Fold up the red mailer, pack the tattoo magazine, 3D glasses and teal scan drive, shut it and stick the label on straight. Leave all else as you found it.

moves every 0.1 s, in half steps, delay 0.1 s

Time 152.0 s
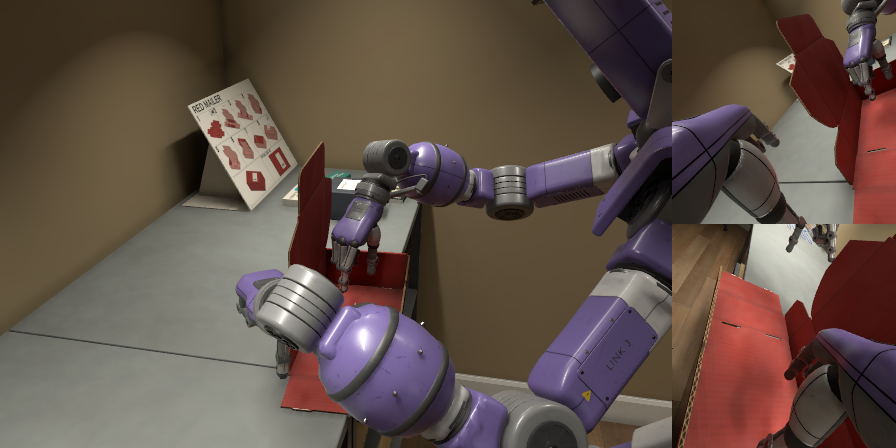C523 R511642508499600500441499420056t515498625i515597626m506543575r490540566e590617554 L480621433484590539536543417072t515512623i515395624m506456575r490460566e554627388

R500544500 L500500500
R500532500t500497499
R500518500
R500508500
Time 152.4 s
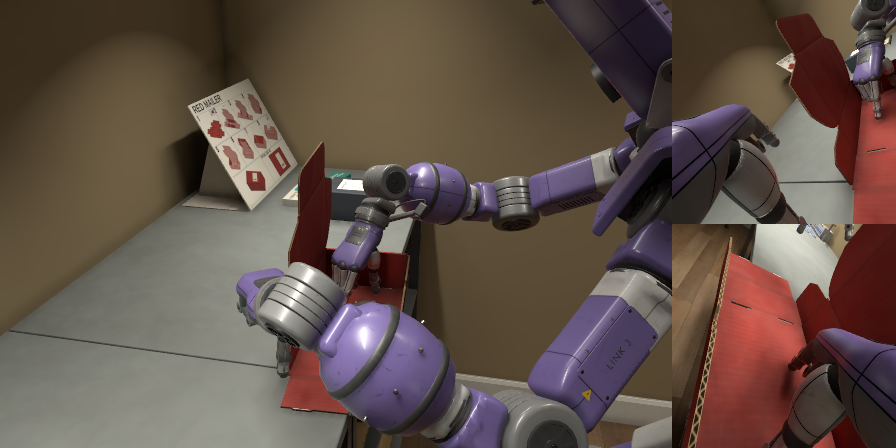C523 R511650508499600500441499420072t515487623i515605624m506543575r490540566e591620553 L480621433484591539536542417072t515512623i515395624m506456575r490460566e555627388

hold
hold
Rt500502501
hold
hold
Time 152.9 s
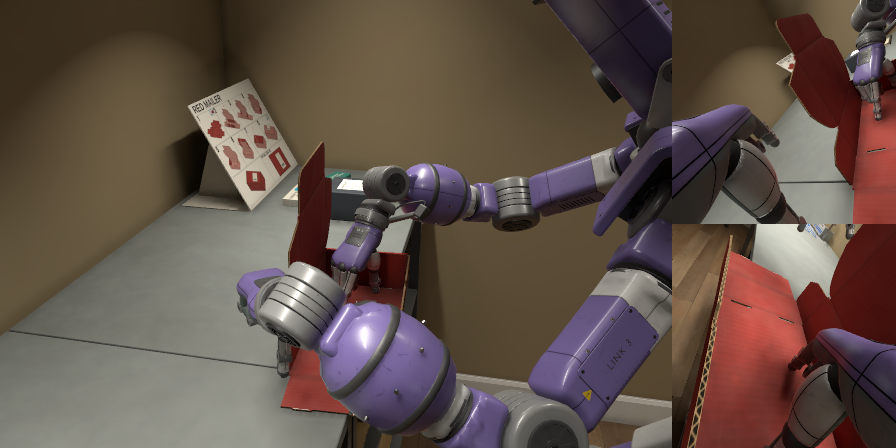C523 R511650508499600500440499420072t515487623i515605624m506543575r490540566e591620553 L480621433484591539536542417072t515512623i515395624m506456575r490460566e555627388

Rt500502501 Lt504498501i501499500
Lt530479502i503489496m500500513r500501505
Lt555449491i507475486m498478542r499496527
Rt501503501 Lt553423471i509468477m497427546r496458552
